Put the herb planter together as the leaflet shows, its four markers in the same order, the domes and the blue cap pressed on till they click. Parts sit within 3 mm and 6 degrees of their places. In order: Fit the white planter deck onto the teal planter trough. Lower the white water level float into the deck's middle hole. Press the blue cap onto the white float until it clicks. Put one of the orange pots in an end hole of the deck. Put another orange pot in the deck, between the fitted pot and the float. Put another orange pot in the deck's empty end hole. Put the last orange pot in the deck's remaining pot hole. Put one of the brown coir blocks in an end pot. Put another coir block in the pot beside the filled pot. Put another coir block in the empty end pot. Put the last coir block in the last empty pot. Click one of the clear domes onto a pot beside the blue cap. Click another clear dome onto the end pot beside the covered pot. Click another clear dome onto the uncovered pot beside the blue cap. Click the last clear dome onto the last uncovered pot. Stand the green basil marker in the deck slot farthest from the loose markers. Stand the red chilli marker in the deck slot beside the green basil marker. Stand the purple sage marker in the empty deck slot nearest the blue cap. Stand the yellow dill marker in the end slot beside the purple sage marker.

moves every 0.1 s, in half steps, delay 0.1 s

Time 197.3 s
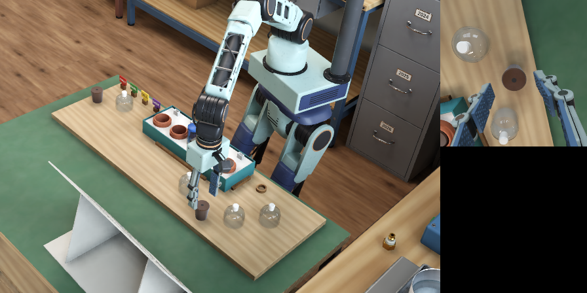C539 R515780541501600500430501428064e540677619

hold
R500514500498500501495
R502528499500500500489
R500530500
R500522500
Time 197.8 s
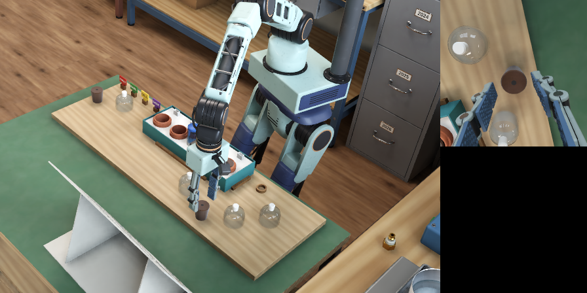C539 R515784541501600500430501428053e540679618

hold
R500502500
hold
R500500500500500500472
hold
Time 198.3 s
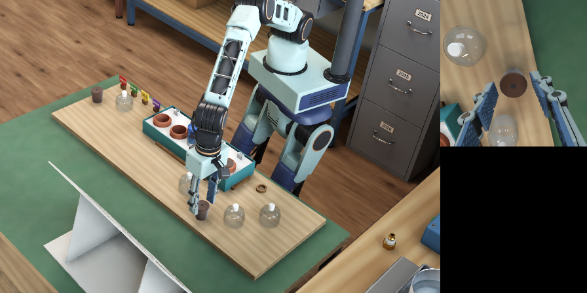C539 R515786541501600500430500428053e539679618

hold
hold
hold
hold
hold
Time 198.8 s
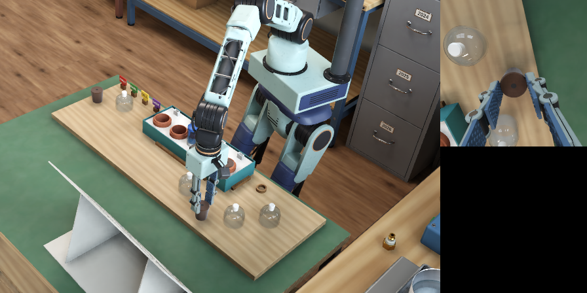C539 R515786541501600500430500428038e539679618

hold
R501482502
R499462507
R492442523
R483432544
R475432566
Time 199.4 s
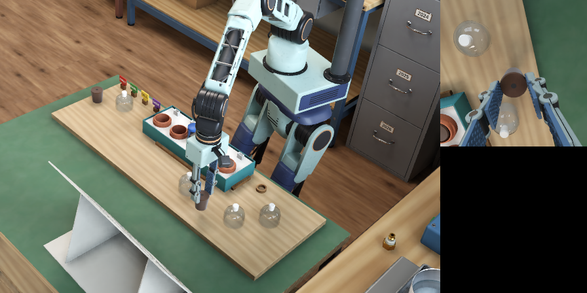C539 R513774546500600499430500428038e540671624

R470440581
R467450589
R463458595
R462466599
R464474597e511458560
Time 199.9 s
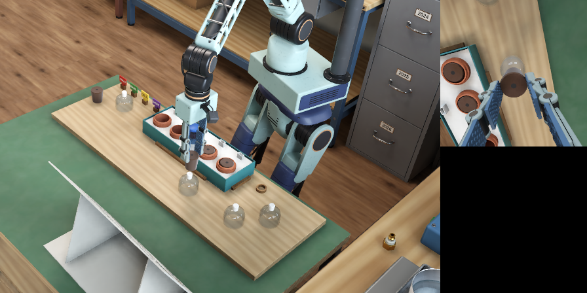C539 R504761571500600499430499428038e540655644

R462480597
R464484599
R460488604
R461490600
R462498599
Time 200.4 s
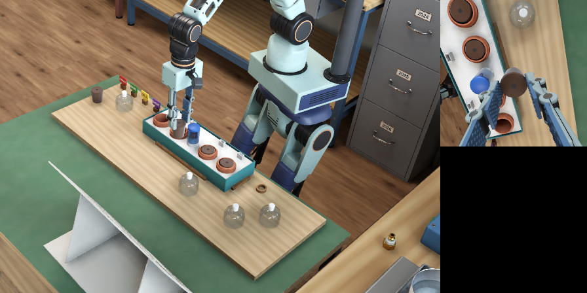C539 R493757598500600499430499428038e543646659

R464504599
R462512599
R464520597
R470532581
R476540564500500500500
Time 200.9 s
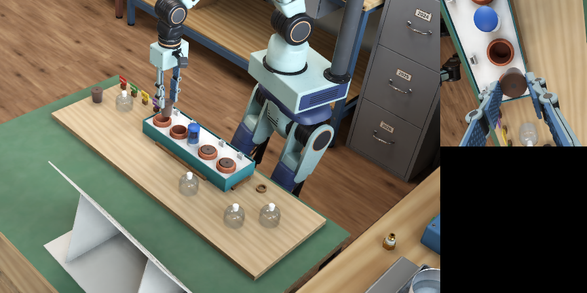C539 R483761624500600499430499428038e543644669

R487540538
R493532516
R498518505
hold
hold
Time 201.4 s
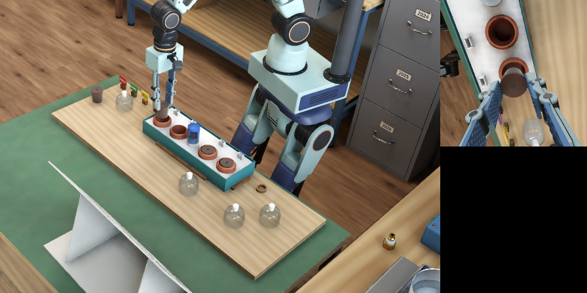C539 R481768629500600499430500428038e540645670

hold
R499510498
R499522498
R500534500
R501540502
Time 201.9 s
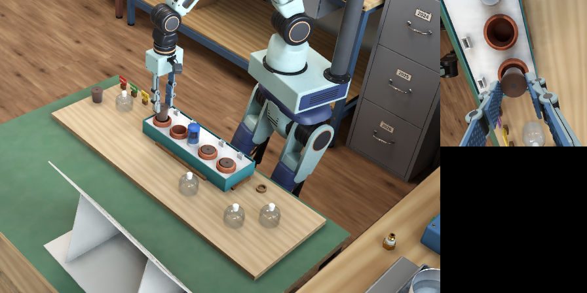C539 R481773629500600499430500428038e537646668

R501538502
R500532500
R500518500
R500510500
hold
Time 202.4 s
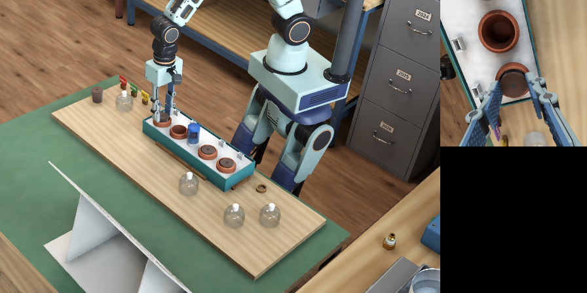C539 R481780629500600499430499428038e534649667

R500502500
hold
hold
R500500500500500500510
R500500500500500500504
R500500500500500500510
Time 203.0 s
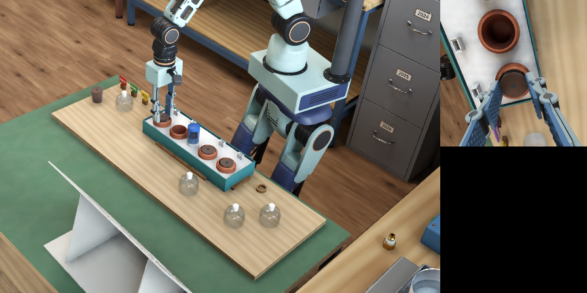C539 R481780629500600499430499428045e534649667

hold
hold
hold
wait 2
R496484501
R490472506
